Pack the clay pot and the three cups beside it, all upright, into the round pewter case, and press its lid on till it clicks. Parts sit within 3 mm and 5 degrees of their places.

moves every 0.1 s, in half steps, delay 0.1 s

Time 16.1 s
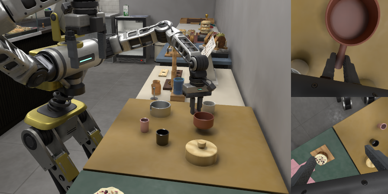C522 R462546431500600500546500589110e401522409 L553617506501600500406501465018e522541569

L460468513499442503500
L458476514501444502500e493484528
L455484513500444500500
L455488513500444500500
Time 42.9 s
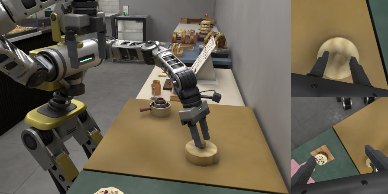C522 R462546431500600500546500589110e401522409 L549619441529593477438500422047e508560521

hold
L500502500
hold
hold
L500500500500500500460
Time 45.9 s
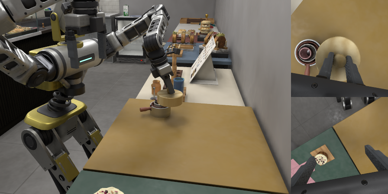C522 R462546431500600500546500589110e401522409 L527596506536593508523500403027e516526570

hold
L493500517
L487500537
L480500559
L475502572
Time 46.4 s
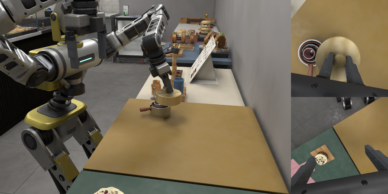C522 R462546431500600500546500589110e401522409 L525596511536593508523500403027e516526578

L474510575
L475518568
L482528549
L489536528
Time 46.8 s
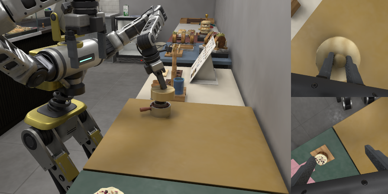C522 R462546431500600500546500589110e401522409 L520599527537593508522500403027e514530591

L494542512e506512499
L499540503e509510491
L500532500e509510491
L500524500
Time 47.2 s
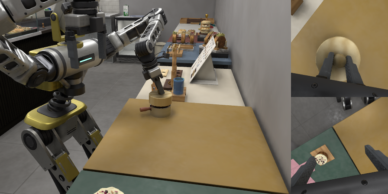C522 R462546431500600500546500589110e401522409 L519608529536593508523500403027e516532590

L500520500
L500518500
L500520500
L500526500
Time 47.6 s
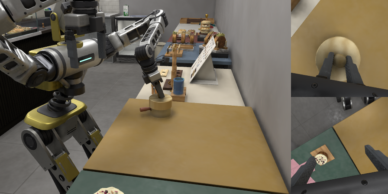C522 R462546431500600500546500589110e401522409 L519610529537592508523500403027e517533589

L500528500
hold
hold
L500516500
L500510500
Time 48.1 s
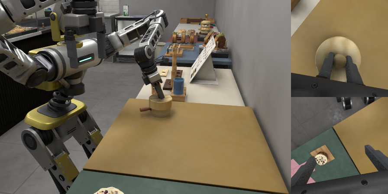C522 R462546431500600500546500589110e401522409 L519611529538592509523500403027e517534589

L500504500
L500500500500500504529
L500498500
hold
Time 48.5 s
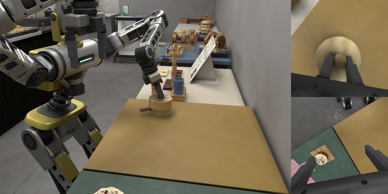C522 R462546431500600500546500589110e401522409 L519611529536593508523500403041e517534590

hold
L500498500
L500486500
L500468500500500500540
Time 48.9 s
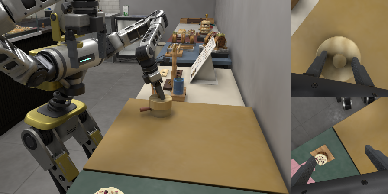C522 R462546431500600500546500589110e401522409 L519610529536593508523500403056e516533590

L497444499500500500540
L495426498500500500515e476466514
L484418499e473460513
L473420500e473462509
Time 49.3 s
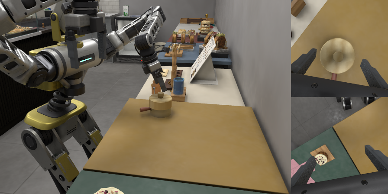C522 R462546431500600500546500589110e401522409 L517595529536593508523500403100e512527593

L466432499
L464446500
L473464500
L482478500
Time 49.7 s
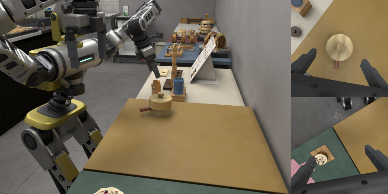C522 R462546431500600500546500589110e401522409 L510582529536593508523500403100e507521594

L491490500
hold
L500500500
hold
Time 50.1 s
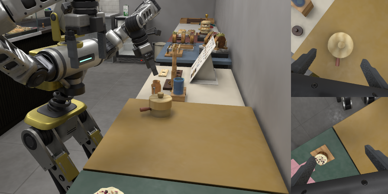C522 R462546431500600500546500589110e401522409 L509581529536593509523500403100e507520594

hold
hold
hold
hold
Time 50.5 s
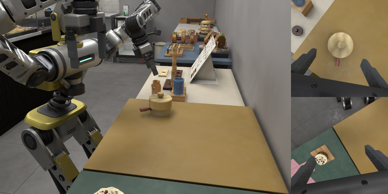C522 R462546431500600500546500589110e401522409 L509581529536593509523500403100e507520594

hold
hold
hold
hold
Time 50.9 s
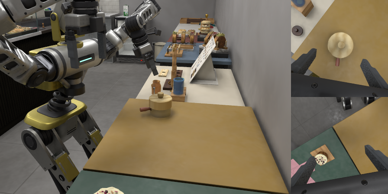C522 R462546431500600500546500589110e401522409 L509581529536593509523500403100e507520594

done
